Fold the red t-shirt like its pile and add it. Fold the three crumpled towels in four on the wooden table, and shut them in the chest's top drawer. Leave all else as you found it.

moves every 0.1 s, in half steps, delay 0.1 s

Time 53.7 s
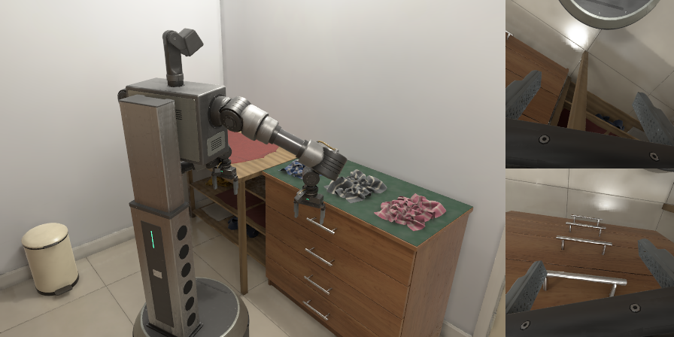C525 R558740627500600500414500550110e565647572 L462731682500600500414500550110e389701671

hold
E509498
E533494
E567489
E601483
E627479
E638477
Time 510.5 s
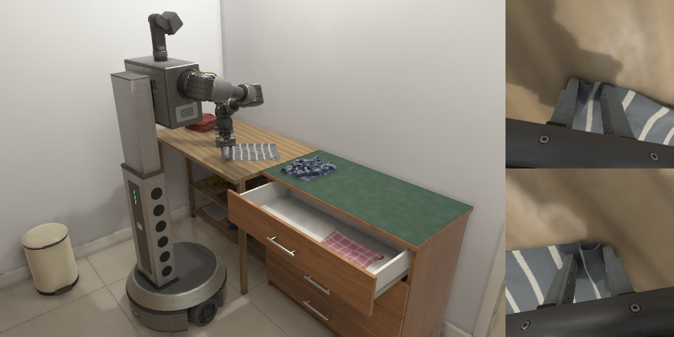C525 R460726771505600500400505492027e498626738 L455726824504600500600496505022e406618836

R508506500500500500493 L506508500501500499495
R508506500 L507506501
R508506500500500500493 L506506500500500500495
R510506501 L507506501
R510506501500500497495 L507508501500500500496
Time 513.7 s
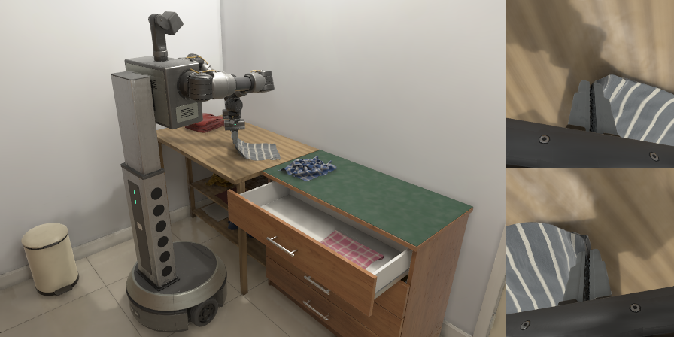C525 R472702771500600500401500488003e511608732 L466702824499600500599501512003e413603833

hold
hold
hold
R504484501 L507482501
R511468503e503460503 L516464501
R516450504e503436503 L524444501e514460491
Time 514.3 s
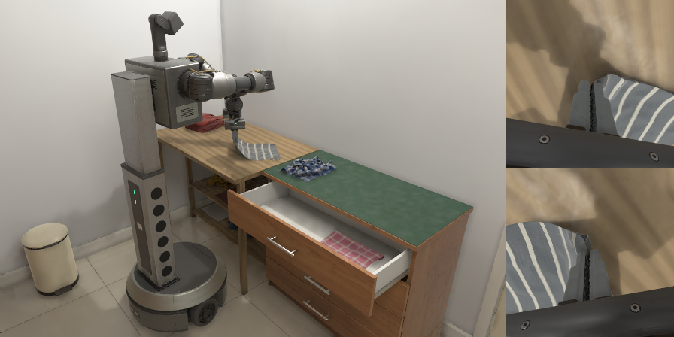C525 R473700772500600500401500488003e511607732 L467700825499600500599501512003e414602833

R517442503 L523436500500500500500e513452490
R518436501499500501500e510438490 L523428500
R517438500e501430493 L520432497
R516438501 L515432495
R513438498 L511434497
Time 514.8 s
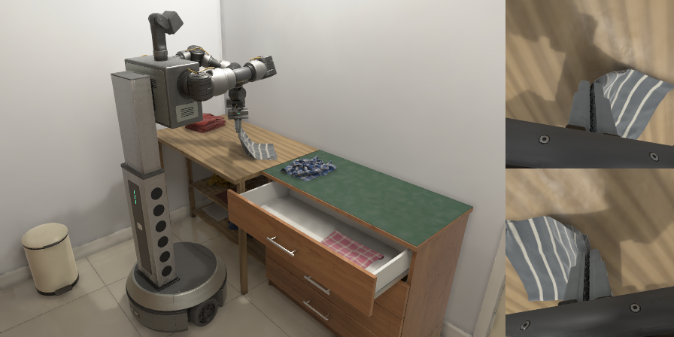C525 R477685772500600500401500489003e512591731 L472683824500600500599500512003e416591830

R514438497 L508432497499500499500
R513438496500498500500 L507434496e498444490
R511438494499494499500e500444483 L501432496500496500500e496438490
R510436493499490499500e491428483 L496430496500490500500e491442492
R508432489500486500500e494428477 L489426492500486500500e484440493
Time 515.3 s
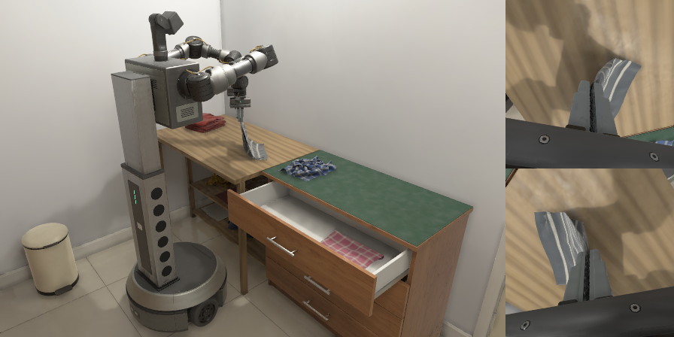C525 R481669771500600499401500486003e514577726 L474666823500600500599500514003e416578828

R508428489500484500500e497436472 L481422488500484500500e479434493
R507426487499482501500e498444470 L476420482500482500500e473426491
R507432484499482501500e498450470 L471426475499482501500e472434492
R507440484500482500500 L470434474499482501500e470448496
R504450484500482500500 L467446471500482500500e469454498
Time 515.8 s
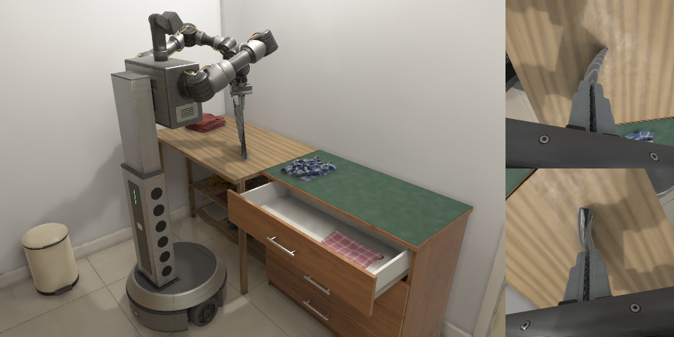C525 R483651768500600500404499471003e513561720 L469646819500600500596500528003e409561826

R500468486500482500500 L464464471500482500500e470460499
R497482486500482500500 L465482470499482501500e475472503
R495494485499480499500 L463494467499480501500
R494498483500478500500 L461498463499478501500
R490500479500478500500 L458500460500478500500
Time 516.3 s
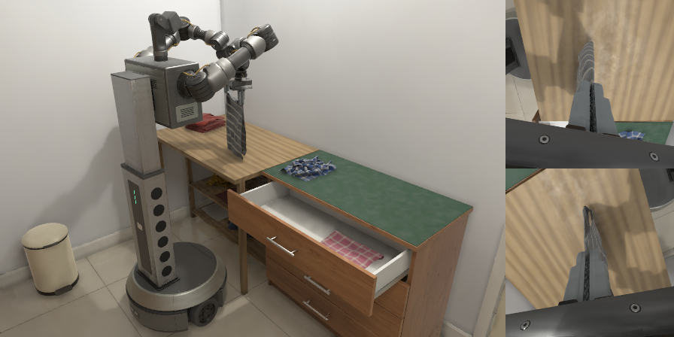C525 R482645764500600499410500456003e513555715 L459640811500600500590500544003e402553827

R487500473500478500500 L455500454500478500500
R482500469500478500500 L450500449500478500500
R481500468499478501500 L447500446499478501500
R481500468499478501500 L447500443499478501500e486492503
R481500468500478500500 L447500443499478501500e489488497
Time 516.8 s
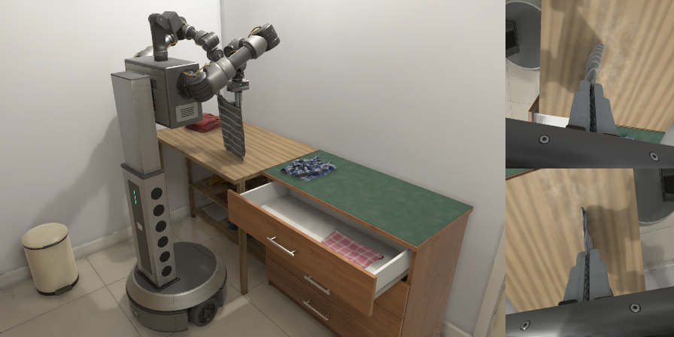C525 R479645757500600499421499439003e514554712 L447640798501600500579499561003e397552830

R482498472500482500500 L454500453499482501500
R487498479500488500500 L467498465499488501500
R493500490 L483500481500492500500
hold
R500500500
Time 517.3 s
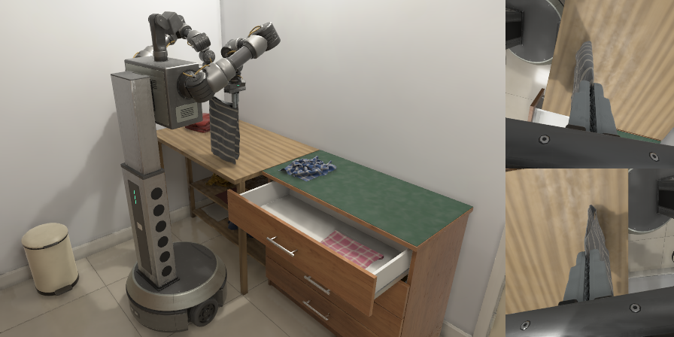C525 R475645752500600500428500430003e515553710 L438640789500600500571499570003e396550830

R500500500500498500500
hold
hold
hold
hold
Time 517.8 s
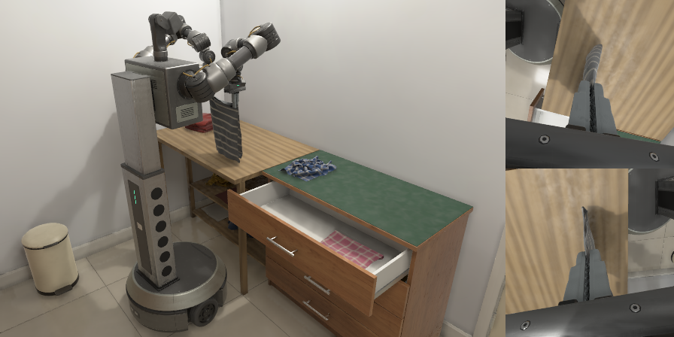C525 R475645752500600500429500430003e514553710 L438640789500600500571500570003e396551830

hold
hold
hold
hold
hold
